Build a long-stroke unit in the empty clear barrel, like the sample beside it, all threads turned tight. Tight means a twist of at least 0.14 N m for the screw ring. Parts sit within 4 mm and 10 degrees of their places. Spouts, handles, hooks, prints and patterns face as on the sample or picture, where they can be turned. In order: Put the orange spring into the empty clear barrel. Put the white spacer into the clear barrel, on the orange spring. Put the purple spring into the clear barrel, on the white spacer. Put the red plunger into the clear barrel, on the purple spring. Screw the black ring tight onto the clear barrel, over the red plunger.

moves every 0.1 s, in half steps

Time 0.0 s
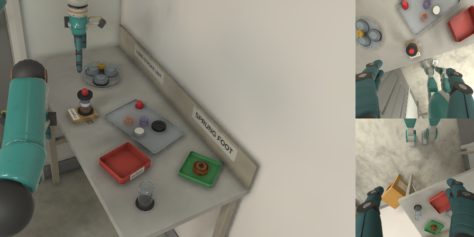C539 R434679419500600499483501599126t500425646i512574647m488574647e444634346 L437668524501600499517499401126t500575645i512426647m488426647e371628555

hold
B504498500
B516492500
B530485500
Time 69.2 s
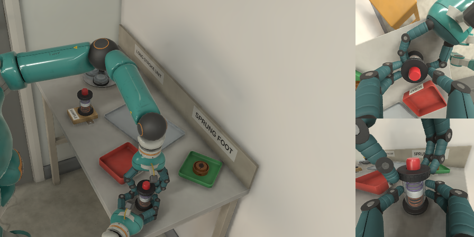C539 R501727431539514591592500461043t500469645i512529646m488529646e457703308 L501714431501600500402501482051t500535645i512466646m488467646e462647494

Rt500489500i500512501m500512501 Lt500510500i500491500m500489500
Rm500512501 Lt500508500m500488500
Lm500493500
Rm500504500 Lm500498500
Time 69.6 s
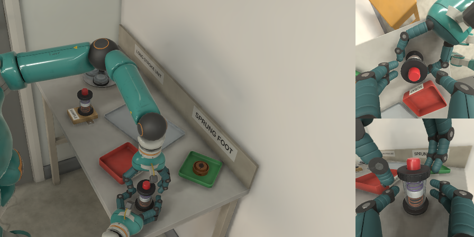C539 R501727431538514591592500461064t500459645i512540647m488540647e457703308 L501714431500600500402500482068t500543645i512458647m488457646e462647494

Lm500501500
Ri500501500
R499500498 L500498500
R493496483 L500486500
R484492462 L500468500
R475478442 L497444502
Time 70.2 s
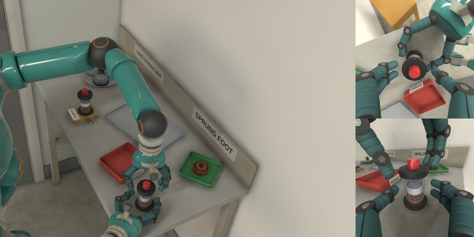C539 R499726427538514591592500461065t500458645i512540647m488541647e454702304 L502711431500600500402500482068t500543645i512458646m488458646e461645494

R470466432 L492428503e487456502
R474464447 L480428507
R484470467 L471434514
R492482486 L472452516
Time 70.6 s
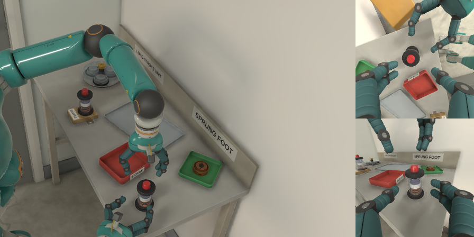C539 R494719416539514591592500461065t500458645i512540647m488541647e446695294 L497696433501600500402501482068t500543645i512458646m488458646e458636496

R498494497 L478470511
L490486503
L498494501
hold
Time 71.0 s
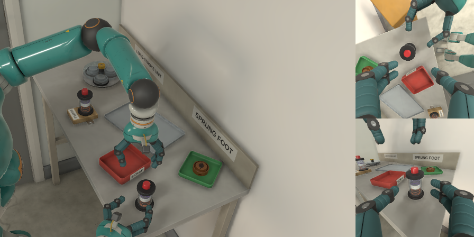C539 R494719415538514591592500461065t500458645i512540647m488541647e446694294 L495692434501600500402501482068t500543645i512458646m488458646e456634498

L500500500
hold
hold
hold
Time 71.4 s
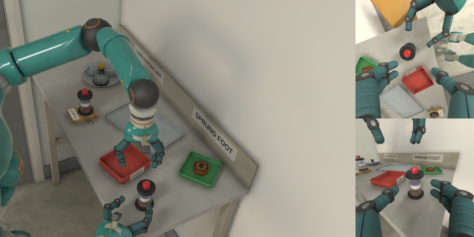C539 R494719415538514591592500461065t500458645i512540647m488541647e446694294 L495692434500600500402500482068t500543645i512458646m488458646e456634498

hold
hold
hold
hold
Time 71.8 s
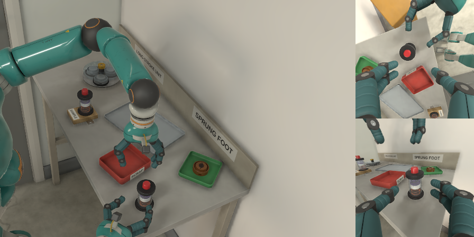C539 R494719415538514591592500461065t500458645i512540647m488541647e445694294 L495692434500600500402500482068t500543645i512458646m488458646e456634498

done
